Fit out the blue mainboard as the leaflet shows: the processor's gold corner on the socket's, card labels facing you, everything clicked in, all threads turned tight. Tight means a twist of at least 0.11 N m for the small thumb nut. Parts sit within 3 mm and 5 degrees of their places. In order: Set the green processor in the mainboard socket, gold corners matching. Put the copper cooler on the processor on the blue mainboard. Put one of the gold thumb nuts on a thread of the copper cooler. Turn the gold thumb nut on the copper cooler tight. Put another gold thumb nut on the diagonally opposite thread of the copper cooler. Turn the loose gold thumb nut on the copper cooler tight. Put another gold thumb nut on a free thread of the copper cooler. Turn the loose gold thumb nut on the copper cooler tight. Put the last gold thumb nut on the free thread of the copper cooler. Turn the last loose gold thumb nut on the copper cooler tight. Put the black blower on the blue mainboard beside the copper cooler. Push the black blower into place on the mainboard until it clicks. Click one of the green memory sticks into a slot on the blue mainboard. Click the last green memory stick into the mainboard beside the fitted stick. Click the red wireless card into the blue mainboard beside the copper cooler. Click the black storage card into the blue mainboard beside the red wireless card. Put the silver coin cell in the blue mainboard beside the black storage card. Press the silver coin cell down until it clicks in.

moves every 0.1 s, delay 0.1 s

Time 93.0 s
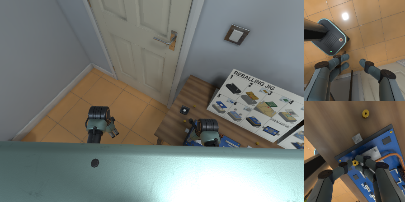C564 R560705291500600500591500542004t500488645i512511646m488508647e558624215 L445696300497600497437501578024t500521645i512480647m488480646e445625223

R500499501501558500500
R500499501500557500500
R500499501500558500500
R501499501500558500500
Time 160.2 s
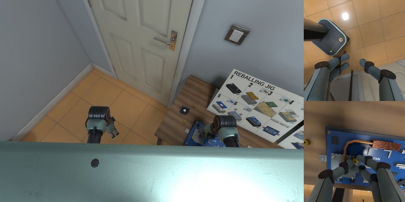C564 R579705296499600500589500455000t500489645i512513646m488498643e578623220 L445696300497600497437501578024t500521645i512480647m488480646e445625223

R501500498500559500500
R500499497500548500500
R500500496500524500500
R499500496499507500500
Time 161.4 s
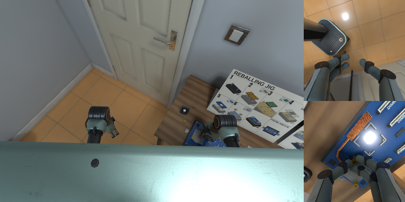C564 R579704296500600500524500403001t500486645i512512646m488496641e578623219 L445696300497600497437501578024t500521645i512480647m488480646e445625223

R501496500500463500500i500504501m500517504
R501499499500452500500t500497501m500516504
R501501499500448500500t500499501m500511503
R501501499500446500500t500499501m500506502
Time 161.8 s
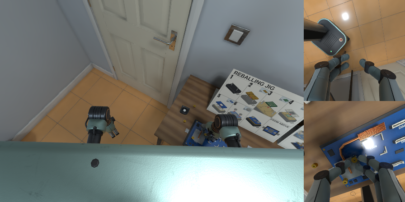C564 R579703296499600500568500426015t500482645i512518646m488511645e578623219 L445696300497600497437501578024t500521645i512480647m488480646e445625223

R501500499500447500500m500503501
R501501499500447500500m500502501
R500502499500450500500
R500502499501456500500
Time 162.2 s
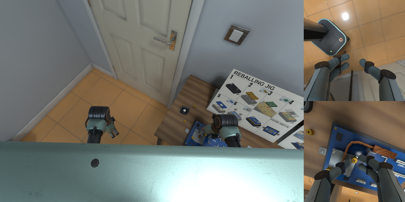C564 R579704295500600499600500496019t500481646i512518647m488517646e579623220 L445696300497600497437501578024t500521645i512480647m488480646e445625223

R500503499501472500500
R500504499500487500500
hold
hold
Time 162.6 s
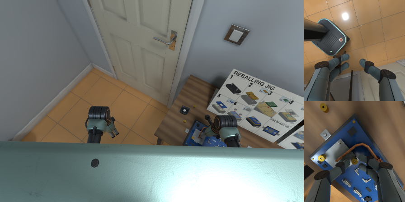C564 R580705295500600500592500539019t500481646i512518647m488517647e578623220 L445696300497600497437501578024t500521645i512480647m488480646e445625223

hold
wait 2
Rt500505500i500495500m500495500
hold
Rt500505500i500495500m500494500
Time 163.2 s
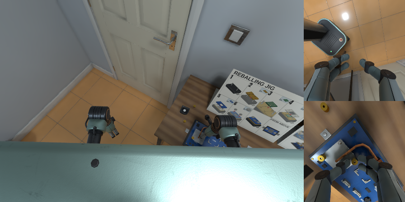C564 R579705295500600500592500540015t500483646i512516647m488515647e578623220 L445696300497600497437501578024t500521645i512480647m488480646e445625223

Rt500505500i500495500m500494500
Rt500501500i500495500m500494500
Ri500499500m500494500
Rt500502499i500498499m500499499
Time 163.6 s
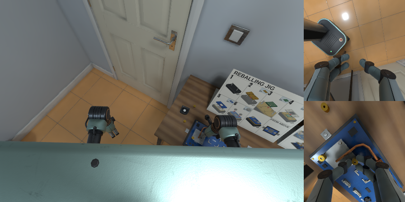C564 R579705295500600500592500540007t500486646i512512647m488509647e578623220 L445696300497600497437501578024t500521645i512480647m488480646e445625223

Rt500509496i500494497m500496497
Rt500515494i500489496m500492496
Rt500512496i500492497m500495498
R500499499500513500500t500512495i500490496m500495498
R500499500500536500500t500513494i500488495
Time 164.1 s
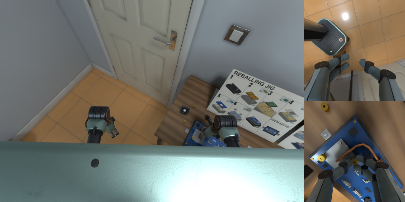C564 R579705295500600500593500538003t500488645i512511647m488504645e578623220 L445696300497600497437501578024t500521645i512480647m488480646e445625223

R500499500500552500500t500515493i500487494m500496498
R500499499500558500500t500516492i500486494m500496498
R500499499500559500500t500517492m500492496
R500499498500559500500
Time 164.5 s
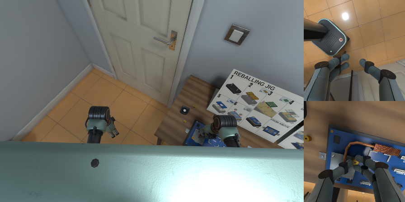C564 R579705296499600500593501464001t500488645i512510646m488504645e578623220 L445696300497600497437501578024t500521645i512480647m488480646e445625223

R500500498500560500500i500488495
R499500498500561500500
R499499498499546500500m500493497
R499499497499523500500
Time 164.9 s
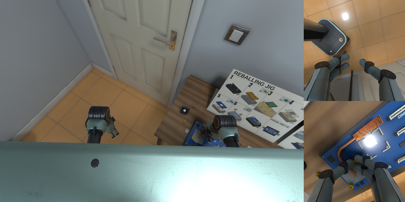C564 R579705296500600501535501406000t500489645i512508646m488504644e578623220 L445696300497600497437501578024t500521645i512480647m488480646e445625223

hold
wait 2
Rt500514493i500492496m500492496
R498498496t500506497i500499499m500500499
R498496496t500496500i500507501m500509501
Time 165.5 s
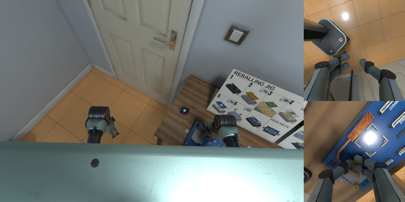C564 R579705296500600501524501403001t500488645i512508646m488506645e578623220 L445696300497600497437501578024t500521645i512480647m488480646e445625223

R498494497500499500500t500493500i500510501m500512501
R498493497500490500500t500493500i500510501m500512502
R499493498500478500500m500506501
R500496499500464500500t500498500i500502500
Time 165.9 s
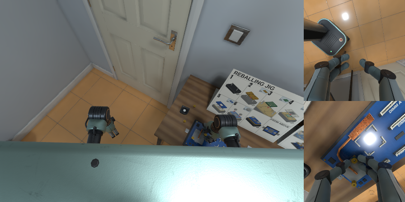C564 R579703296500600500534500406019t500481645i512517647m488518647e578623219 L445696300497600497437501578024t500521645i512480647m488480646e445625223

R501500499500453500500
R501501499500447500500t500501500
R501501499500446500500
R501501499500447500500
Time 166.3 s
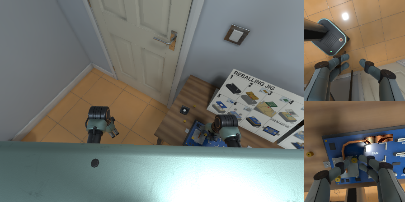C564 R579703296500600500586500450021t500480645i512518647m488518647e578623219 L445696300497600497437501578024t500521645i512480647m488480646e445625223

R500501499500447500500
R500501499500451500500
R500502499500457500500
R500503499500472500500
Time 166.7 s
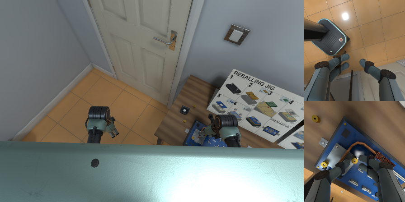C564 R579704295500600500597500522020t500481645i512518647m488518647e579623219 L445696300497600497437501578024t500521645i512480647m488480646e445625223

R500503499500487500500
R500502499
hold
hold
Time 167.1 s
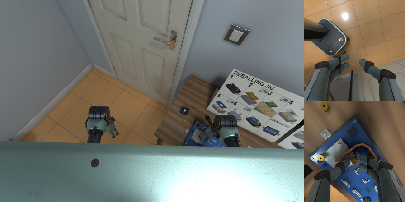C564 R580705295500600499592500540020t500481645i512518647m488518647e578623220 L445696300497600497437501578024t500521645i512480647m488480646e445625223

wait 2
Rt500505500i500495500m500495500
hold
Rt500505500i500495500m500494500
Rt500505500i500494500m500494500
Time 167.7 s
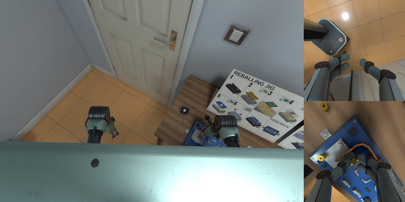C564 R579705295500600499592500540012t500485646i512515647m488515647e578623220 L445696300497600497437501578024t500521645i512480647m488480646e445625223

Rt500501500i500494500m500494500
Ri500499500m500494500
Rt500499500i500500499m500494500
Rt500505498i500494498m500497499
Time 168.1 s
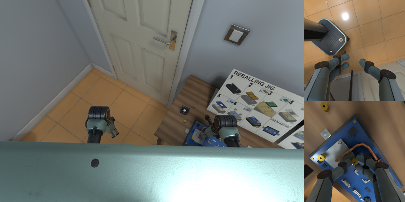C564 R580705295500600500592500540008t500486646i512513648m488508647e578623220 L445696300497600497437501578024t500521645i512480647m488480646e445625223

Rt500512495i500489496m500494496
Rt500514494i500488496m500494496
R500499499500513500500t500508497i500492497m500498499
R500499500500536500500t500509496i500490496
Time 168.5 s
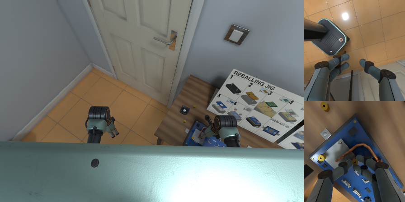C564 R579705295500600499592501538002t500488645i512512647m488503644e578623220 L445696300497600497437501578024t500521645i512480647m488480646e445625223

R499499500500553500500t500511495i500488495m500499499
R499499501500559500500t500513494i500487495m500497498
R500500500500559500500t500514494i500487495m500495498
R500499499500559499500t500515493i500487495m500493497
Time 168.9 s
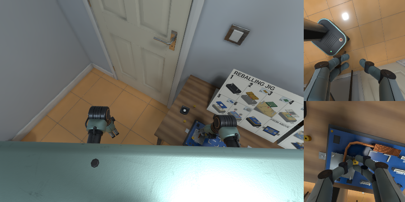C564 R579705296499600500593501464001t500488645i512510646m488504645e578623220 L445696300497600497437501578024t500521645i512480647m488480646e445625223

R500499498500560499500t500516492i500487494m500491496
R499500497500559500500t500517492i500490495
R497500497500547501500i500493496
R497499497500524500500i500493496
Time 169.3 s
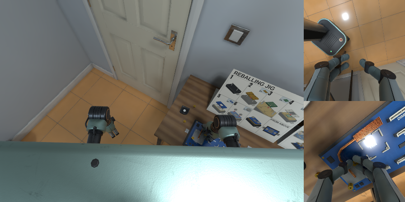C564 R579705296500600501534501406001t500488645i512504645m488509646e577623220 L445696300497600497437501578024t500521645i512480647m488480646e445625223

hold
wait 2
R497498496t500511495i500498498m500492496
R497496496t500501499i500507501m500502499
R497493496t500494500i500513502m500508500
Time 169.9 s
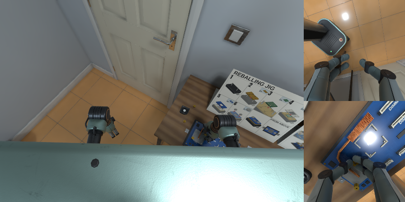C564 R579705296500600501523501403001t500488645i512504645m488509646e577623220 L445696300497600497437501578024t500521645i512480647m488480646e444625223

R497486497t500493500i500513502m500509500
R497481498t500494500i500511501m500508500
R499479499t500497500i500505500m500504500
R500481499i500501500m500501500
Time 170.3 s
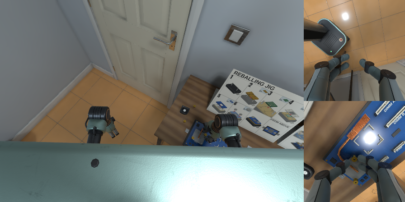C564 R579700296500600501523501403019t500481645i512517647m488517646e579623219 L445696300497600497437501578024t500521645i512480647m488480646e445625223

R500489500i500499500
hold
hold
R500499499
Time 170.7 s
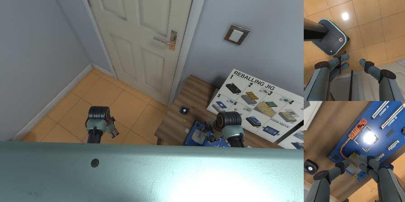C564 R579695296500600500524500403021t500480645i512518647m488518646e580622218 L445696300497600497437501578024t500521645i512480647m488480646e445625223

hold
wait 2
R498499499500495500500
R496499498500488500500
R492499497500477500500
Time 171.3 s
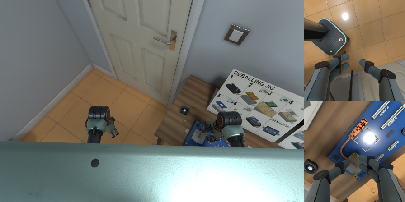C564 R578695296500600500526500404021t500480645i512518647m488518646e580622218 L445696300497600497437501578024t500521645i512480647m488480646e445625223

R488499496500466500500
R485499496500457500500
R484499496500451500500
R484499495500449500500
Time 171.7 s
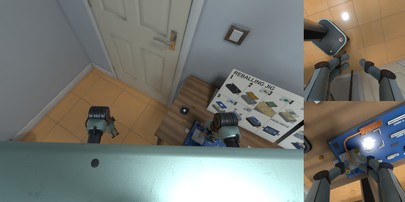C564 R574695295500600500568500426021t500480645i512518647m488518646e575623216 L445696300497600497437501578024t500521645i512480647m488480646e445625223

R483500494500448500500
R484502495500448500500
R485504496500447500500
R487508496500448500500
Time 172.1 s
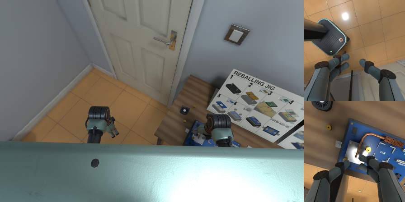C564 R567696293500600500600500493021t500480645i512518647m488518646e567623215 L445696300497600497437501578024t500521645i512480647m488480646e445625223

R488510496500448500500
R490510497500453500500
R492509497500459500500
R495507498500471500500
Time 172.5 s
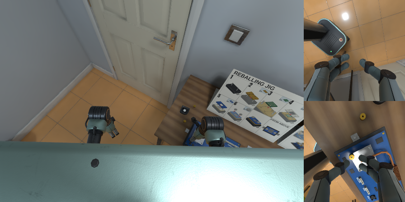C564 R562700291500600500578500563021t500480645i512518647m488518646e560624214 L445696300497600497437501578024t500521645i512480647m488480646e445625223

R496504498500483500500
R498501499500492500500
hold
hold
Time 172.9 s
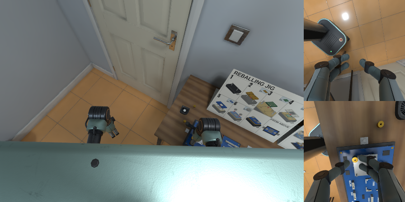C564 R560702291500600499556500583021t500480645i512518647m488518646e558624214 L445696300497600497437501578024t500521645i512480647m488480646e445625223

hold
hold
R500501500
R500503500501500500500
R500505499
